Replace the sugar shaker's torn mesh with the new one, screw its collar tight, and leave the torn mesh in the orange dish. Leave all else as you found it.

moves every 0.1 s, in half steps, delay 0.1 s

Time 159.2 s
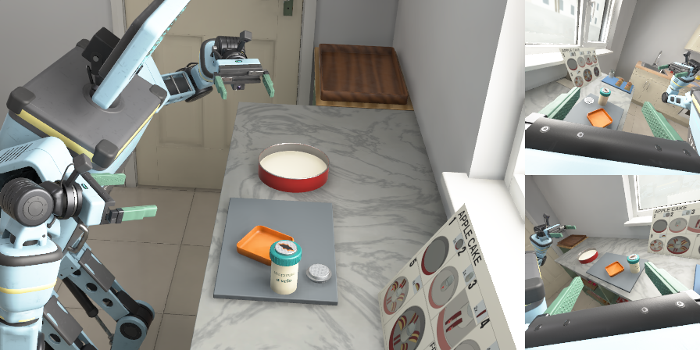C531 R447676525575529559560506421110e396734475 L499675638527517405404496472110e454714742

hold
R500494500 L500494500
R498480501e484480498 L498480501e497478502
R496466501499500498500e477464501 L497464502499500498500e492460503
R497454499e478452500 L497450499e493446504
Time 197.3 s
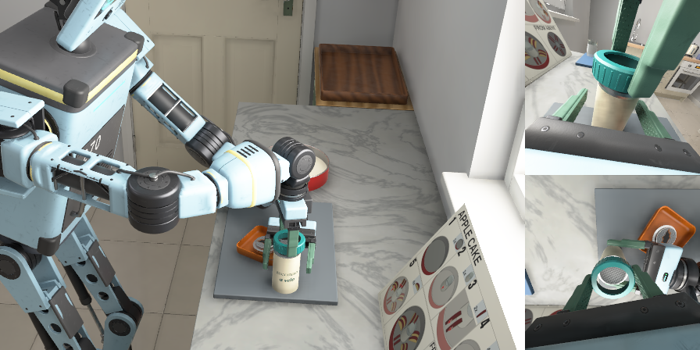C531 R521725556500600500482500598068e456671514 L522742552489521403401500511086e471720656

hold
hold
hold
hold
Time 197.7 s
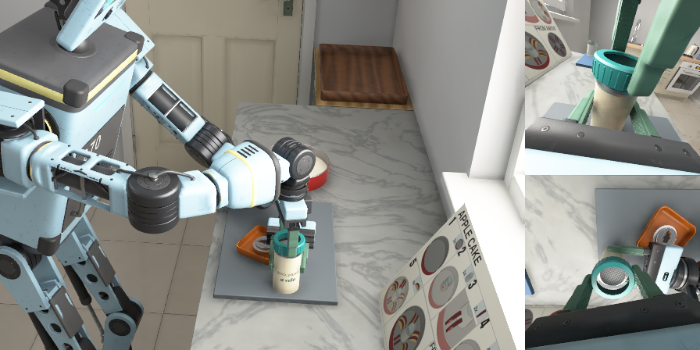C531 R521725556500600500482500598068e456671514 L522742552489521403401500511058e471721656

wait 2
R497502499502500484500
R494502499501500470500
R492502498501500466500
R493502500501500470500
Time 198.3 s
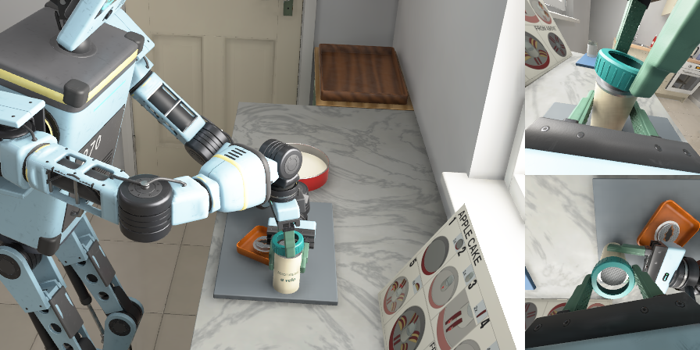C531 R520725556515599500482502598068e453672508 L522742553489521403401500511058e471721656

R497508499502500482500
R503512501
R507510500499500503500
R510504500500500507500
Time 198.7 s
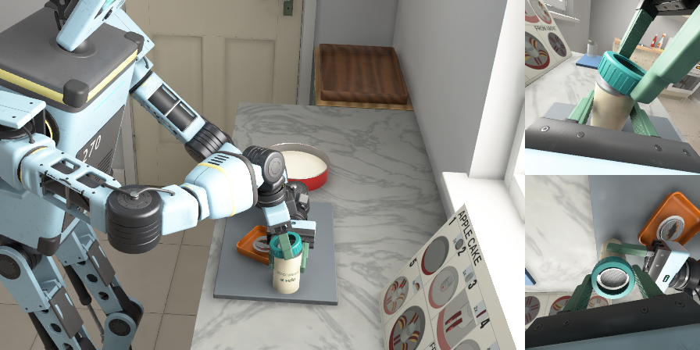C531 R520727556526597501483503598068e449674502 L522742553489521403401500511058e471721656

R507504500500500517500
R504506499498500526500
R503508501497500528500 L500500500
R500510500499500527500
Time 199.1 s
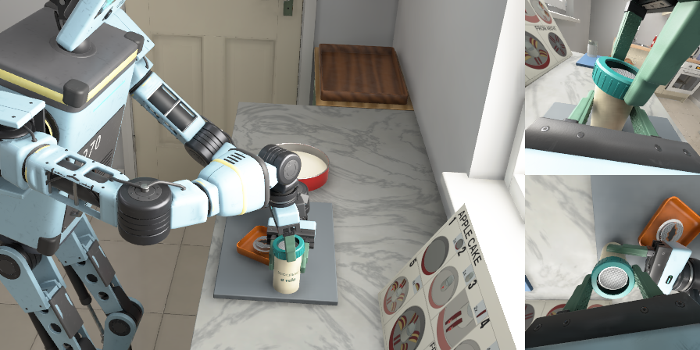C531 R521728556510599501482501598068e453673508 L522742553489521403401500511058e471720656

R497510499500500517500
R496510501
hold
R499504498
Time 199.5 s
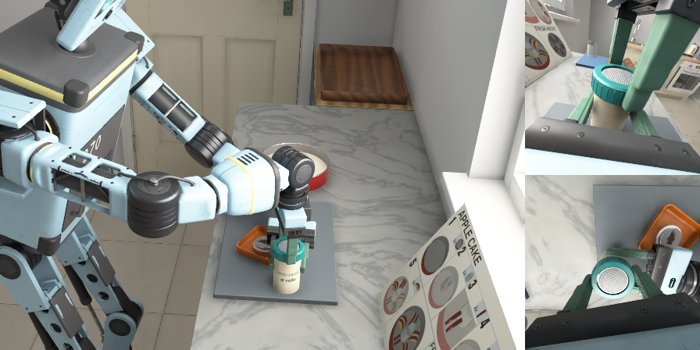C531 R521730556500600501482499598068e456674514 L522742552489521403401500511058e471721656

hold
hold
R499504498498526501500
R497504499498556501500
R498504501499582498500
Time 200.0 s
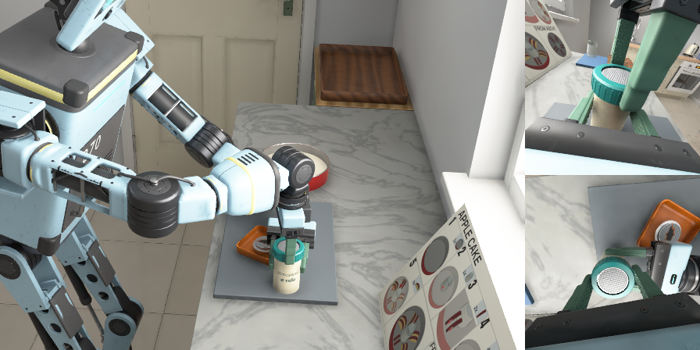C531 R521730556500600501495499600068e456674514 L522742552489521403401500511058e471720656

R500504500499600498500
R500504500498610501500
R500504500498612501500
R499504498497610499500
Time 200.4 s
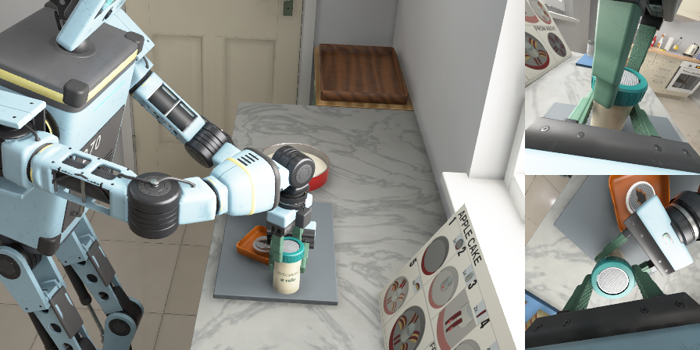C531 R521730556500600501565500576068e456675514 L522742552489521403401500511058e471720656

R499504498497610499500
R499504498497612499500
R501504497497612499500
R499504496498612501500
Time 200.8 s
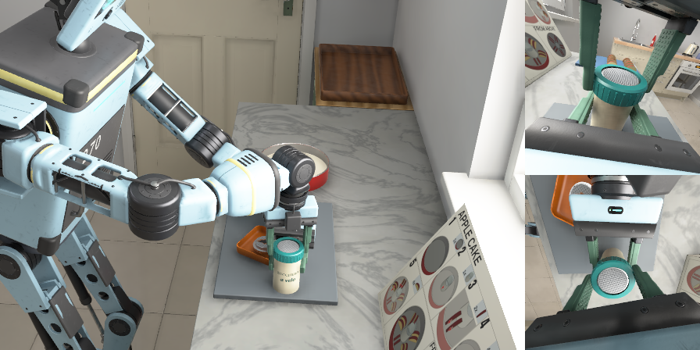C531 R522730557500600501600500503068e456676514 L522742552489521403401500511058e471720656

R499504496498612501500
R498504497497612499500
R498504497497612499500
R498504497498612501500
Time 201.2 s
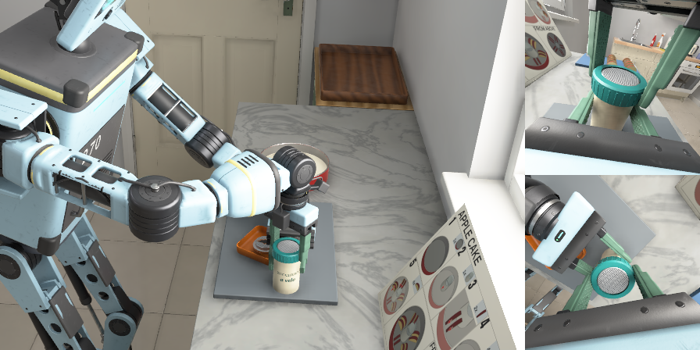C531 R522730556501600501569500428068e456677515 L522742552489521403401501511058e471720656

R498504497498610501500
R496504498498610501500
R496504498498612501500
R496504498498612501500
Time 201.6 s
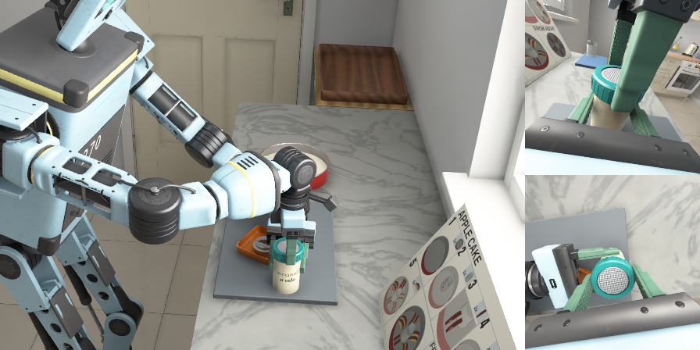C531 R522730556500600501493501400068e456679515 L522742552489521403401500511058e471720656

R494504499498610501500
R494504499500610500500
R494504499500612500500
R496504501500610500500
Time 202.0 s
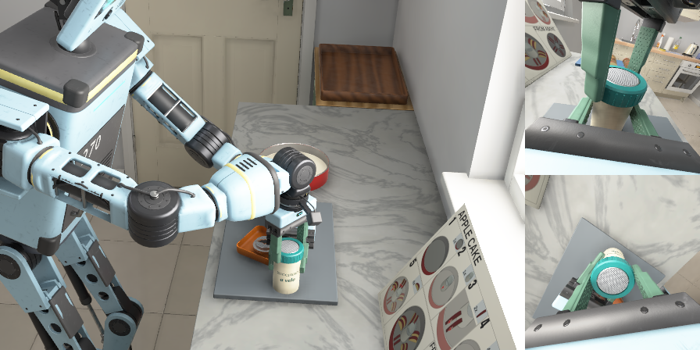C531 R522730555501600500421501438068e456680515 L522742552489521403401501511058e471720656

R496504501498610501500
R494504502498612501500
R494504502500608500500
R497504502500590500500
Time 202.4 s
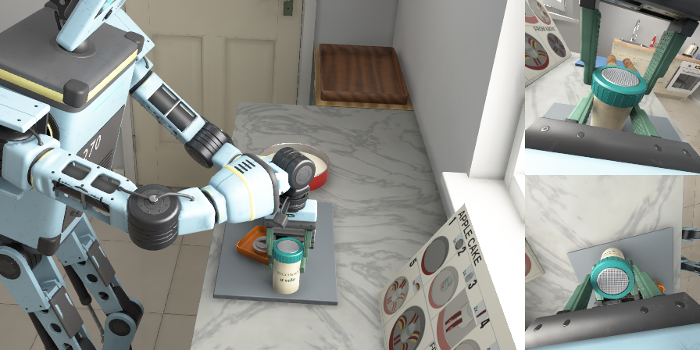C531 R521730555500600500401500517068e455682515 L522742552489521403401500511058e471721656

R497504502500568500513
R497502502500538500500
hold
hold
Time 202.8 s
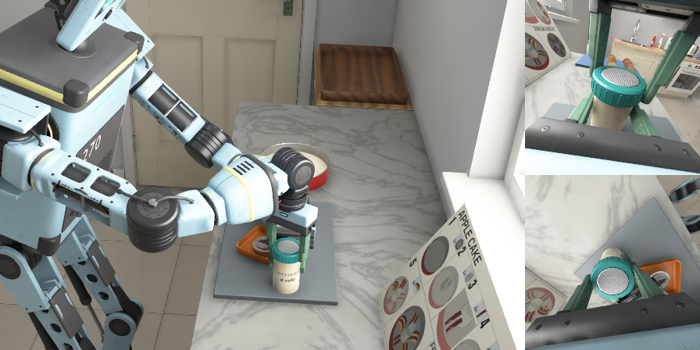C531 R521731555500600500417500555068e455684515 L522742552489521403401500511058e471721656

hold
R500502500
R502500499500496500500
R500500500500476500500
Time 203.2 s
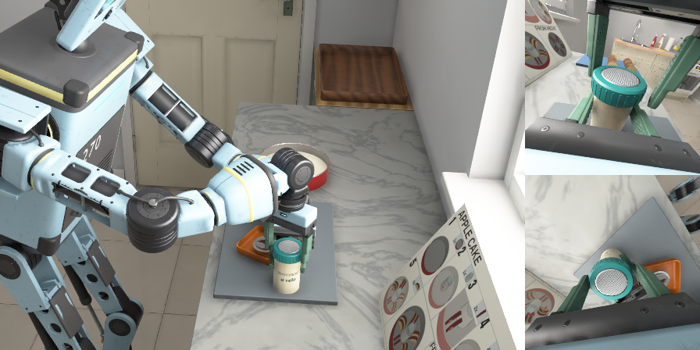C531 R521731555500600500416500555081e455684515 L522742553490521403401500511058e471720656

R500500500500450500500
R500500500498420501500
R500500500499400503500
R500500500501394502500
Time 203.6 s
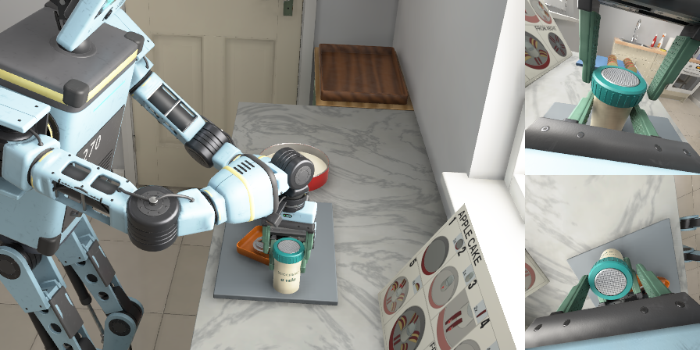C531 R521731555500600500401500511081e455683515 L522742553490521403401500511058e471720656

R500500500501392502500
R500500500500390500500
R501500502500390500500
R500500500501390502500
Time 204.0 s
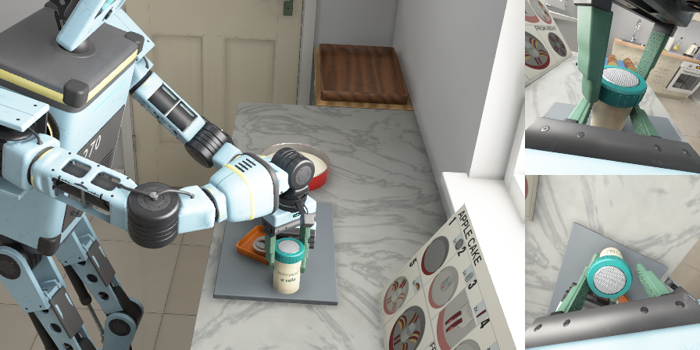C531 R521731555500600500425500434081e455681515 L522742553489521403401500511058e471720656

R500500500501392502500
R500500500500390500500
R500500500500390500500
R500500500501390502500
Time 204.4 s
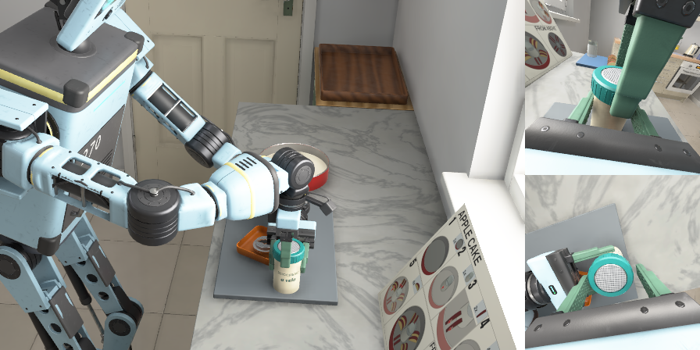C531 R521731556500600500499500400081e456679514 L522742553490521403401500511058e471720656

R500500500501392502500
R501500502501392502500
R500500500500390500500
R500500500500390500500
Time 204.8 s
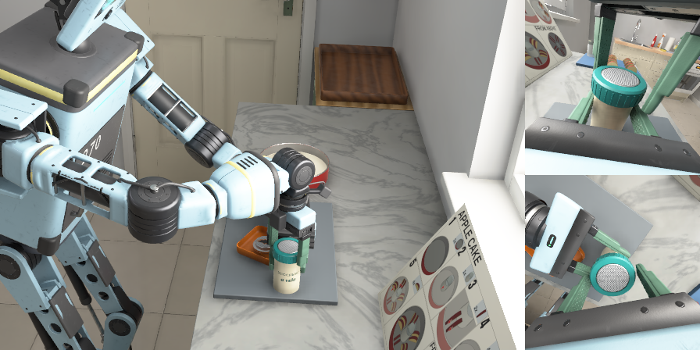C531 R521731556500600500573500432081e456677514 L522742553489521403401500511058e471720656

R500500500501390502500
R500500500501390502500
R500500500500390500500
R500500500500392500500
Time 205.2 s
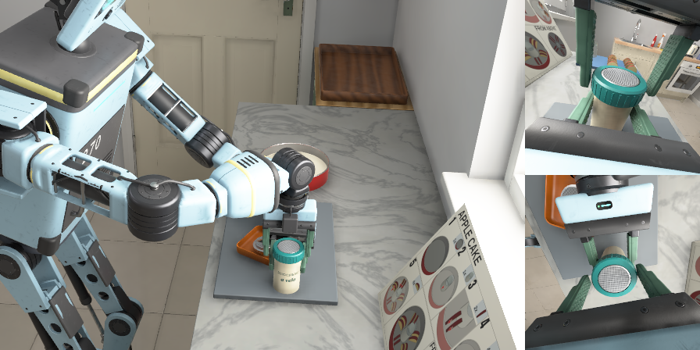C531 R521731556500600500600500509081e456676514 L522742553489521403401500511058e471720656

R500500500500392500500
R502500499499390503500
R500498500499390503500
R501500502501390502500
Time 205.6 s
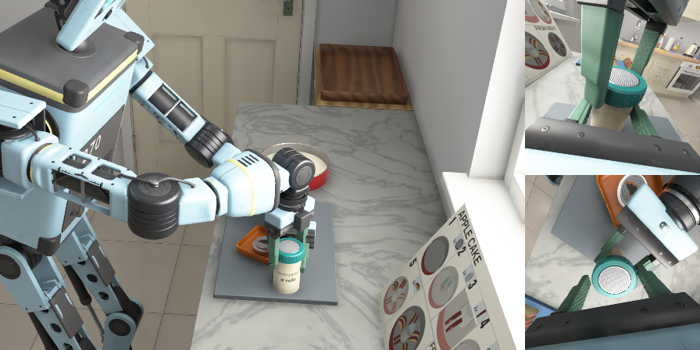C531 R521731556499600500560500580081e456675514 L522742553489521403401500511058e471720656

R500500500500394500500
R500500500500412500500
R500500500500434500500
R500500500500464500500
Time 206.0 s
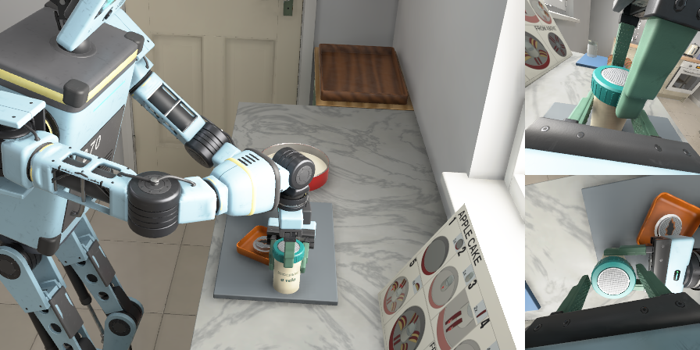C531 R521731556500600500492500600081e456674514 L522742553489521403401500511058e471720656

hold
hold
R500500500500500500477
hold
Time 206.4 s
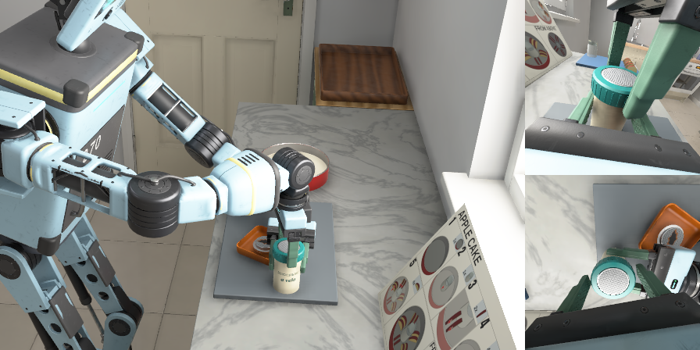C531 R521731556500600500482500598081e456674514 L522742553489521403401500511058e471720656

hold
hold
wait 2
R500500500500526500500
R500500500500556500500
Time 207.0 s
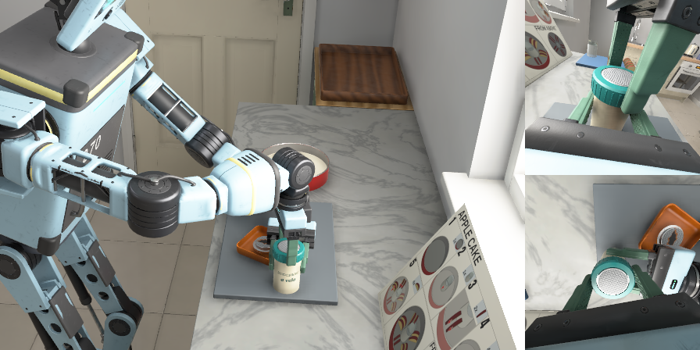C531 R521731556500600500482500598068e456674514 L522742552489521403401500511058e471720656

R502500499500582500500
R502500499499600498500
R501500497499608498500
R499500498499610498500
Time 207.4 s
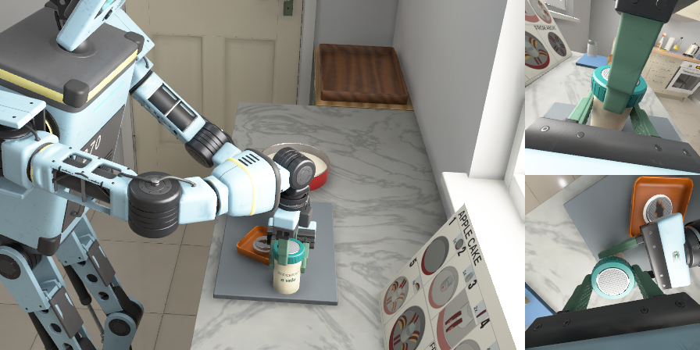C531 R521731556499600500539500592068e456674514 L522742552489521403401500511058e471720655

R501500497499610498500
R501500497499610498500
R501500497499610498500
R499500498499610498500
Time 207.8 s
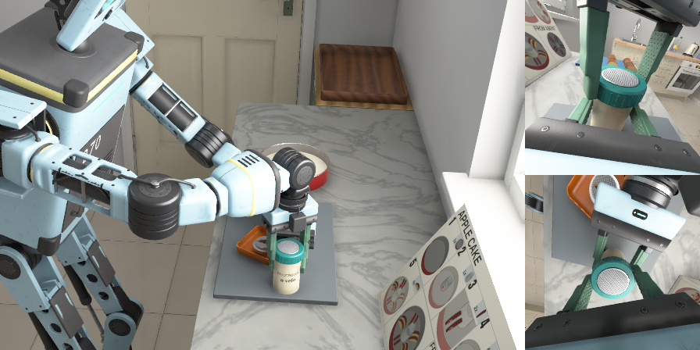C531 R521731556499600501594500533068e456676514 L522742552489521403401500511058e471720655

R498502497497610499500
R498502497497610499500
R498500497497610499500
R499500498497610499500
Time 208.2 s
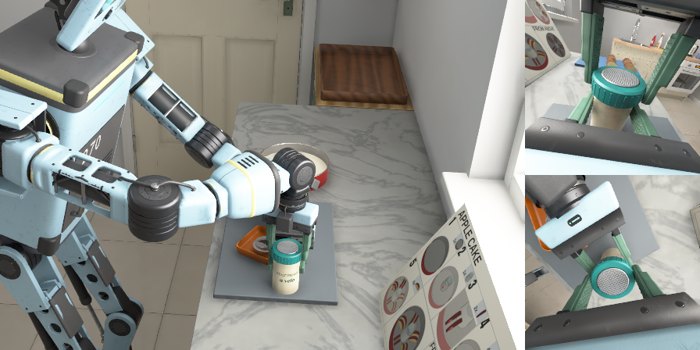C531 R522731556500600501588501452068e456677514 L522742552489521403401501512058e471720655

R497502499497610499500
R497502499497608499500
R496502498498610501500
R496502501498610501500
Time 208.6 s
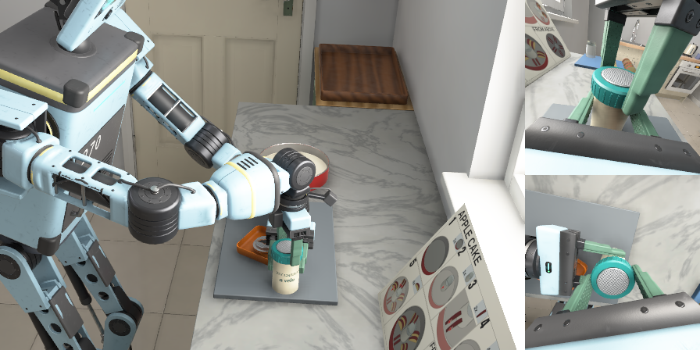C531 R522731556500600501524501403068e456678515 L521742552489520403401501512058e470721655

R496502501498610501500
R496502501498610501500
R495502503498610501500
R495502503498608501500
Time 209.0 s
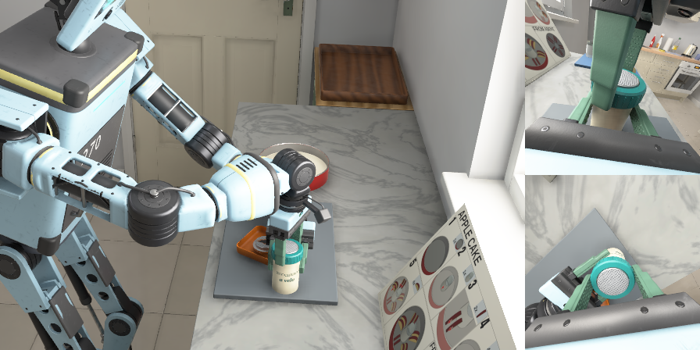C531 R522731555500600501443501418068e456680515 L521742552489520403401500512058e470721655

R496502505498608501500 L506500501
R498502504500608500500
R498502504500608500500
R498502504500606500500
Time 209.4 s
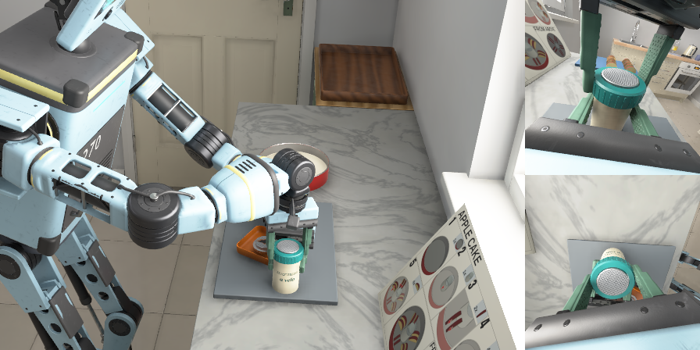C531 R522731555500600500401500487068e455682515 L522742553489520403401500511058e470721656

R498502504500590500500
R498502504500566500513
R498502504500536500500
hold
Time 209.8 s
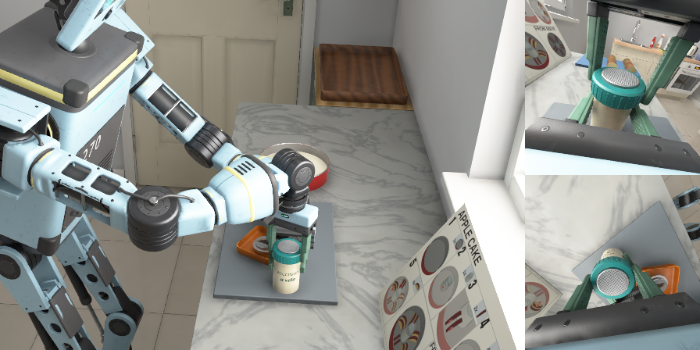C531 R521731555500600500414500551071e455683516 L522742553489520403401500511058e471721656

R500500500
R500500500500494500500
R500500500500474500500
R500500500501448502500
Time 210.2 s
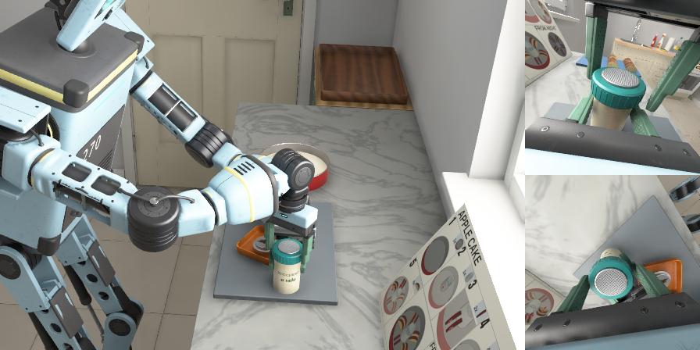C531 R521732556500600500416500554081e455684516 L522742552489521403401500511058e471720656

R500498500501422502500
R500500500500400500500
R500500500500392500500
R500500500501390502500
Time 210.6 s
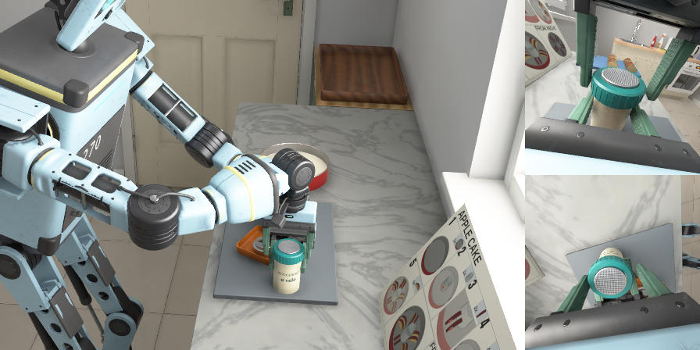C531 R521732556500600500400500501081e455682515 L522742552489521403401500511058e471720656

R502500499500390500500
R500500500500392500500
R500500500500392500500
R500498500500390500500
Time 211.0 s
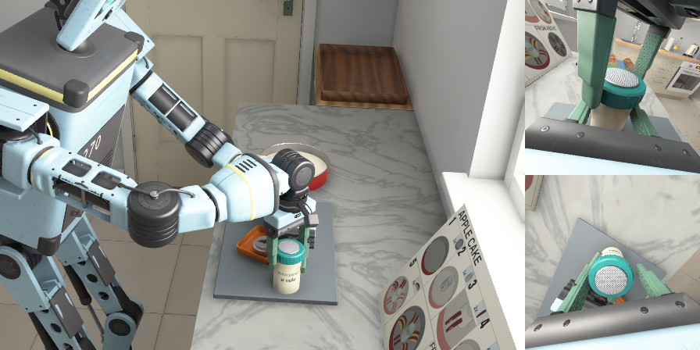C531 R521732556500600500432500427081e456680515 L522742552489521403401500511058e471720656

R500498500499390503500
R500500500499390503500
R500500500500390500500
R500500500502390499500
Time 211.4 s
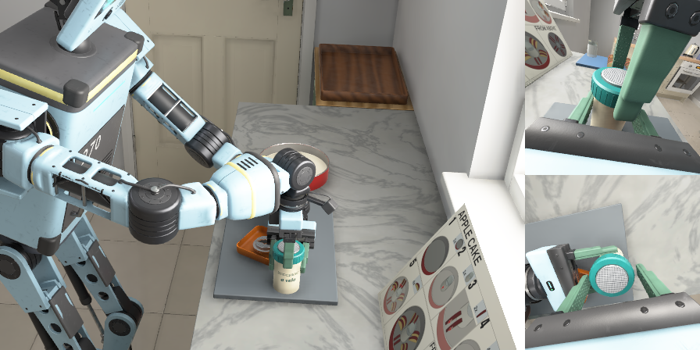C531 R521732556499600500509500400081e456678515 L522742552489521403401500511058e471720656

R500500500501392502500
R500500500499392503500
R500500500500390500500
R500500500501390502500
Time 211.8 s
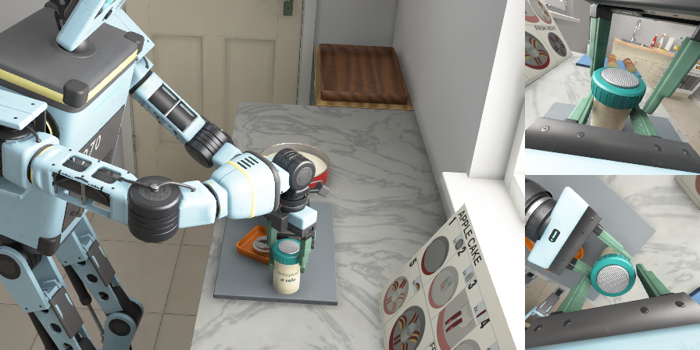C531 R521732556499600500580500440081e456677515 L522742552489521403401500511058e471720656

R500500500501390502500
R500500500500392500500
R500500500500392500500
R500500500501390502500
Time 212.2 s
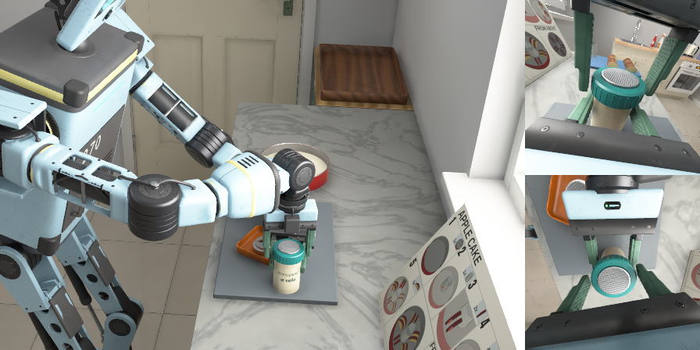C531 R521732556500600500598500519081e456676514 L522742552489521403401500511058e471720656

R500500500501390502500
R500500500500390500500
R500500500500390500500
R500500500498394501500
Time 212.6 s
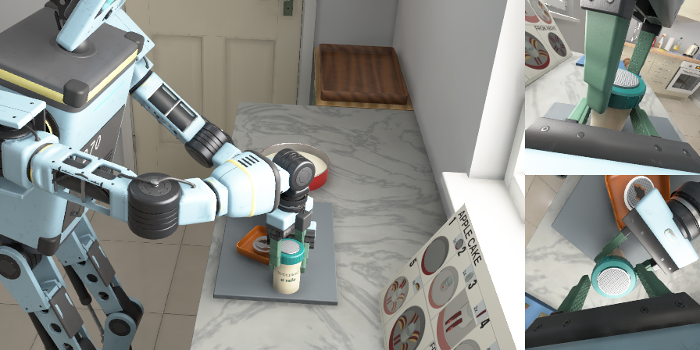C531 R521732556500600500551500586081e456675514 L522742552489521403401500511058e471720656

R500500500498412501500
R500498500501436502500
R500498500501464502500
R500500500500488500500
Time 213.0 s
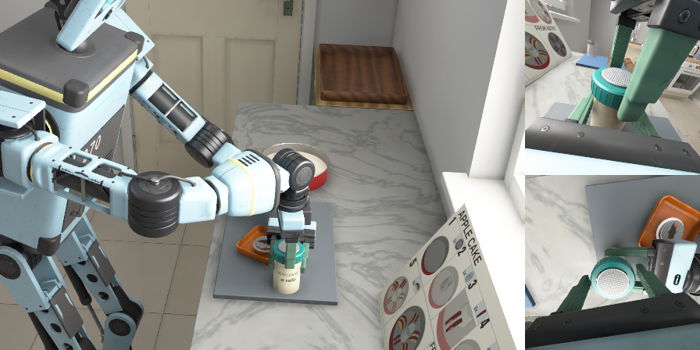C531 R521732556500600500487500599081e456674514 L522742552489521403401500511058e471720656

hold
R500500500500502500477
hold
R500500500500500500500
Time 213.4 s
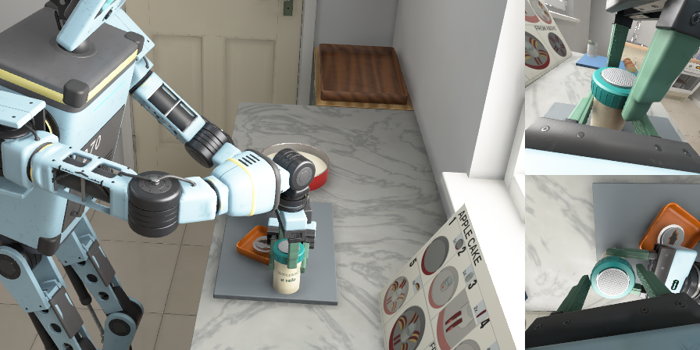C531 R521732556500600500482500598081e456674514 L522742552489521403401500511058e471720656

hold
hold
hold
R500500500500526500500
R500500500500554500500
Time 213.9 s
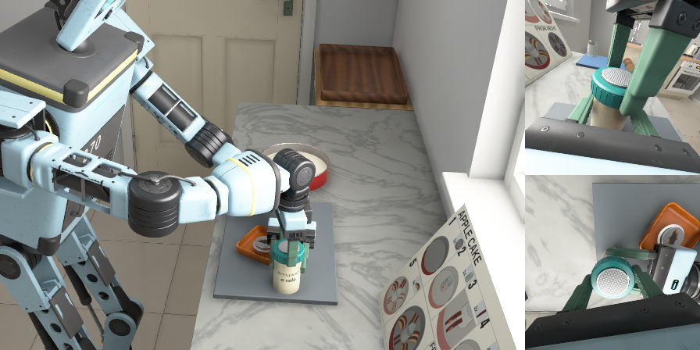C531 R521732556500600500482500598069e456674514 L522742552490521403401500511058e471720656

R499500498499578498500
R499500498499598498500
R499500498499608498500
R500500500499608498500
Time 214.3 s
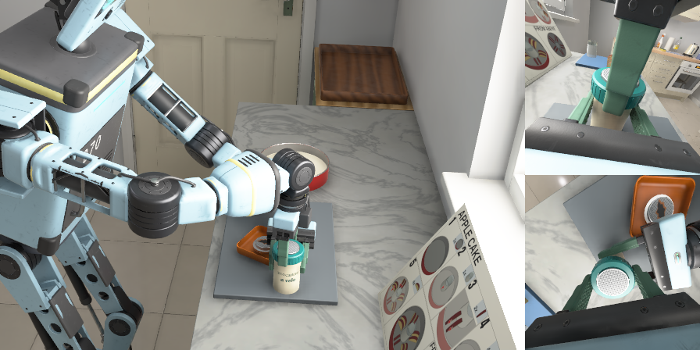C531 R521732556500600500538500593069e456675514 L522742552489521403401500511058e471720655

R502502499499608498500
R501502497499610498500
R499500498499610498500
R498500497499608498500
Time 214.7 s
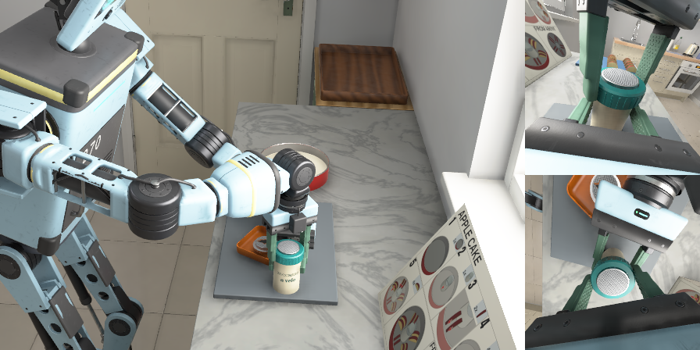C531 R521732556500600501594500535069e456676514 L522742552489521403401500511058e471720655

R499500498497608499500
R499502498497608499500
R499502498497608499500
R498502497499610498500
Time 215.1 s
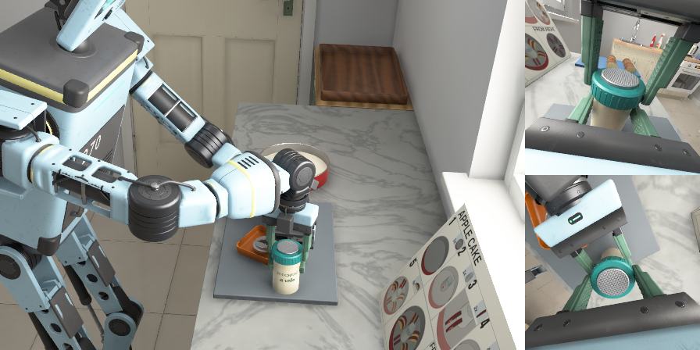C531 R522732556500600501589500455069e456677515 L522742552489521403401501511058e471720655

R496502498499608498500
R497500499498608501500
R497502499498608501500
R497502499498608501500
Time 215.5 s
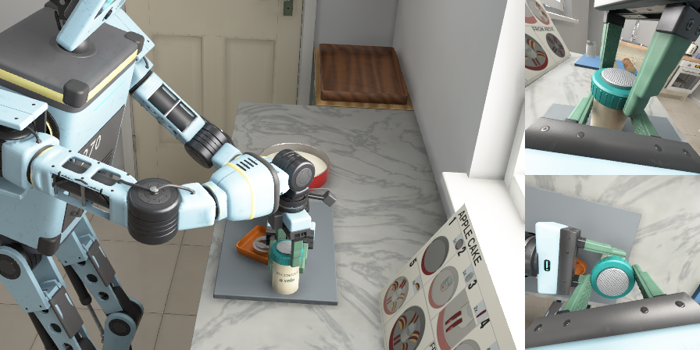C531 R522732556500600501527501404069e456678514 L521742552489521403401501512058e471721655

R496502501498608501500
R496502501498610501500
R497502502498608501500
R497502502498608501500
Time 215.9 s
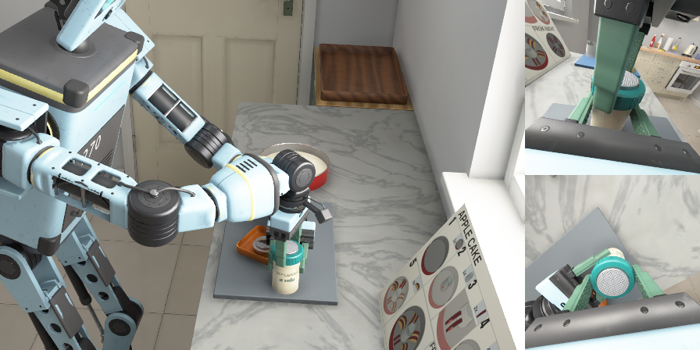C531 R522732555500600501447501415069e456680515 L522742552489520403401500512058e471721655

R497502502498608501500
R497502502500604500500
R497502502500588500500
R498502504500566500500
